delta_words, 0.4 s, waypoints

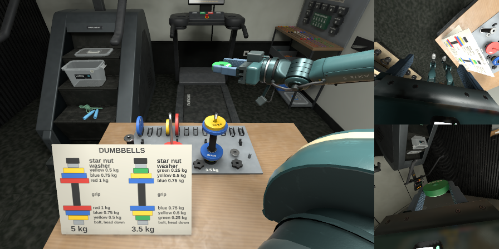R 108 210 549, -81 11 57, -58 0 -82, 57. L -451 162 225, 0 100 0, 81 0 59, 110. Base. Head -36 39. Camera 658, 0 63 78, 100 0 0

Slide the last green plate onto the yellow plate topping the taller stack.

R left 2 down 146 away 2 tipaway 1 tipleft 1 close 10 L right 0 B500500500
